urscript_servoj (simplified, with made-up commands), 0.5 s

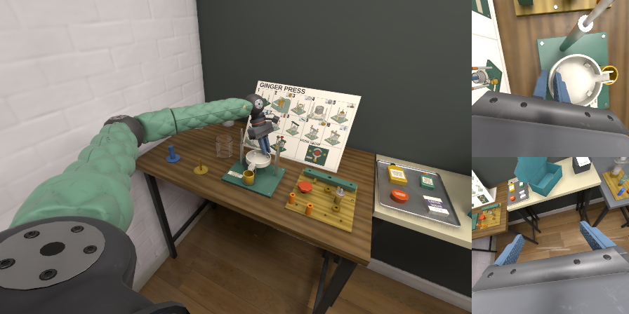R joints -19 62 66 137 -89 90 16, 464 -550 417, 74 20 -65, 21 -98 -6, 110. L joints 67 62 -69 85 -77 83 -79, 814 476 82, -4 -41 -91, -99 13 -1, 14. Torso joints 724. Base. Head 41 35. Camera 126 57 613, 62 53 -58, 65 -76 0
right: servoj([-0.3285, 1.0860, 1.1481, 2.3933, -1.5606, 1.5734, 0.2774])
right: rq_move(0)
left: servoj([1.1684, 1.0841, -1.2029, 1.4805, -1.3443, 1.4510, -1.3705])
left: rq_move(223)
set_torso([0.724])
set_base([0.000, 0.000, 0.0000])
set_head([0.7112, 0.6114])

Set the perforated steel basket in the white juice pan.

left: servoj([1.1885, 1.0876, -1.1919, 1.4861, -1.3383, 1.4782, -1.3582])
